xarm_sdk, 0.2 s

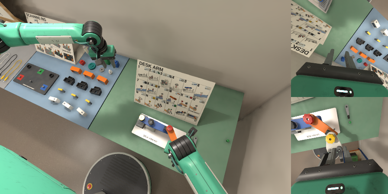R 377 -351 198, -1 1 -100, -2 -100 -1, 26. L 624 115 321, 0 0 -100, -39 92 0, 37. Base. Camera 291 -330 968, 34 27 -90, 43 -90 -11
right.set_servo_cartesian([377.2, -350.5, 198.4, -179.6, 0.3, -1.1])
right.set_gripper_position(198)
left.set_servo_cartesian([623.8, 114.7, 321.3, -179.9, -0.1, -157.2])
left.set_gripper_position(282)
base.move(0.0, 0.0, 0.0)

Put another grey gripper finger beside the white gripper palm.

right.set_servo_cartesian([377.9, -350.6, 212.3, -179.6, 0.2, -1.1])
left.set_servo_cartesian([623.8, 114.8, 321.3, -179.9, -0.1, -157.2])
base.move(-0.1, 0.0, 0.0)
